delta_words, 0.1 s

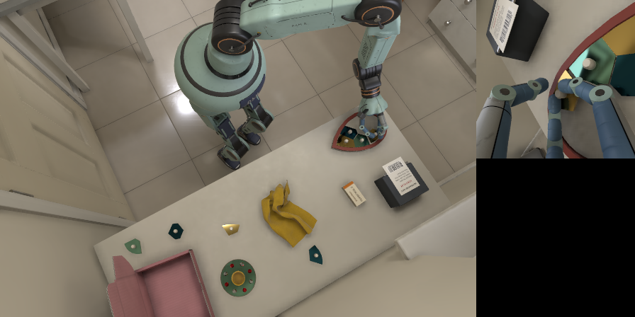R 502 1131 395, 31 62 -72, -28 78 56, 15, tips 0 -19 147, 13 5 146, -12 5 145. Base. Camera 1933, 0 97 26, 100 0 0

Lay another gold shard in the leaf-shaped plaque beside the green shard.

R down 4 close 15t500501499i495499498m506499498 B500500500
